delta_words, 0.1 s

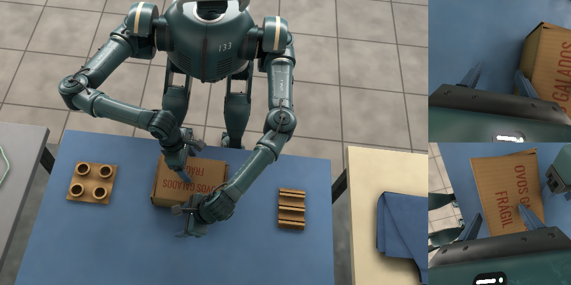R -34 1095 500, 32 94 -13, -13 -9 -99, 81. L -54 1151 345, -50 86 6, 13 1 99, 70. Base. Camera 1189, 3 88 47, 100 -4 0

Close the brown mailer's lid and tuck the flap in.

R down 10 away 3 tipaway 3 close 1 L right 0 B500500500
